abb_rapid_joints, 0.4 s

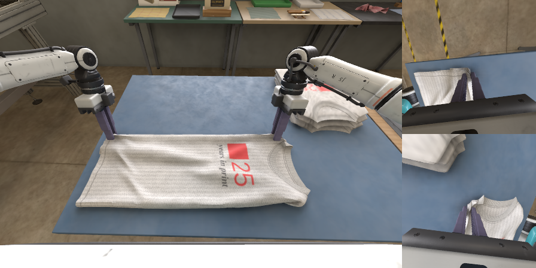R joints 76 38 -81 70 -91 102 -58, 488 -278 23, -30 0 -95, -95 0 30, 14. L joints 92 40 -110 65 106 -91 -68, 493 333 22, -31 0 -95, 95 0 -31, 14. Torso joints 322. Base. Head 0 53. Camera 144 0 483, 61 0 -80, 0 -100 0
T_ROB_R: MoveAbsJ [76.5,37.9,-81.1,69.6,-90.9,101.9,-58.2], vmax, fine, tool0;
T_ROB_R: g_MoveTo 14.0;
T_ROB_L: MoveAbsJ [92.0,40.2,-109.9,64.8,106.4,-90.6,-68.0], vmax, fine, tool0;
T_ROB_L: g_MoveTo 14.1;
Set_torso [322.3];
Set_base [0.0,0.0,0.0];
Set_head [-0.1,52.7];

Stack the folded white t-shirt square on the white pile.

T_ROB_R: MoveAbsJ [77.1,38.0,-80.9,69.8,-90.9,102.3,-58.1], vmax, fine, tool0;
T_ROB_R: g_MoveTo 26.0;
T_ROB_L: MoveAbsJ [92.7,40.6,-109.5,65.6,106.1,-90.7,-67.5], vmax, fine, tool0;
T_ROB_L: g_MoveTo 22.4;
